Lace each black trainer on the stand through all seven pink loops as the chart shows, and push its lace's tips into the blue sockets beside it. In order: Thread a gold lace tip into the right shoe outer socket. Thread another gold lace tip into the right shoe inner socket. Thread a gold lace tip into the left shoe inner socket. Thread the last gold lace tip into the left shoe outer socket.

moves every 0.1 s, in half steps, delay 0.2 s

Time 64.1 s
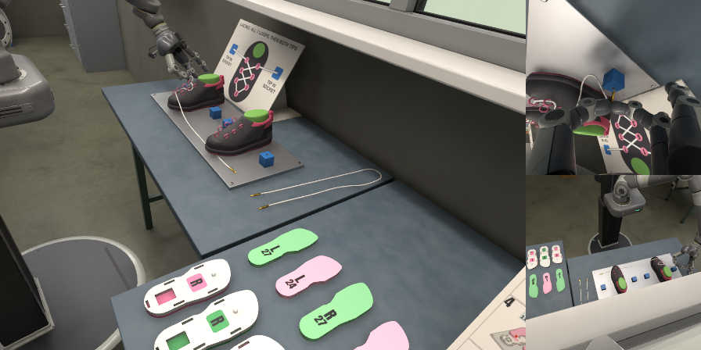C536 R440615564555581480531503595000t500485659i530595677m500506659r470594677e362497511

Rt500506496
hold
hold
R500494500t500504498m500493496
R500488498500500502500
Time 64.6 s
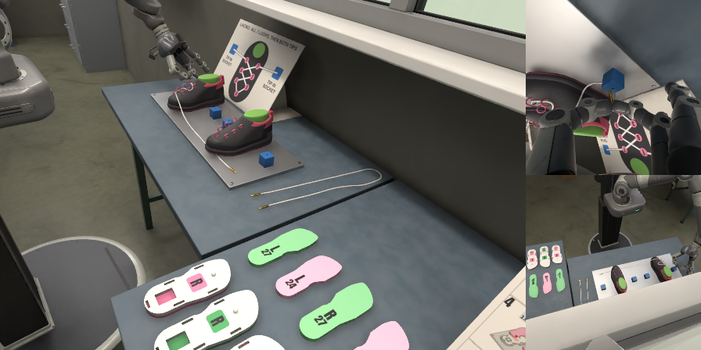C536 R440615564556581480530503595000t500487657i530595677m500508662r470594677e362498511

R496478494501498510500
R489466491504494522500
R479458485507490540500i500500499m500491494r500501499
R472456478508486554500t500504498m500490494
R466476474512482561500t500505497m500489492e575450432
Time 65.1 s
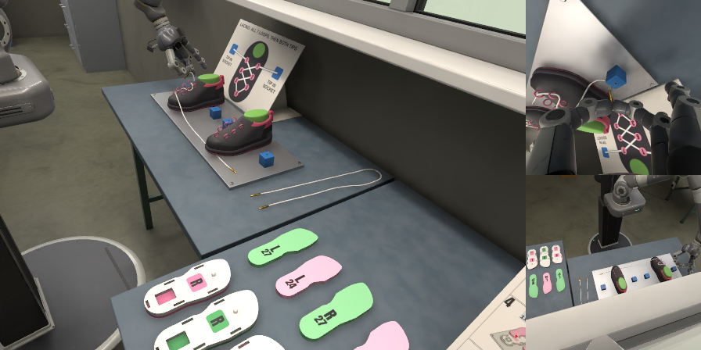C536 R437608562542589485525505597000t500487657i530595677m500508662r470594677e369488503

R462500473515482565500m500487491e565472449
R458520475517482563500t500506496m500486490e571492461
R462536477520482559500t500507496m500484489e590508464
R464550474520482555500t500506497e598526467
R466562476520486551500
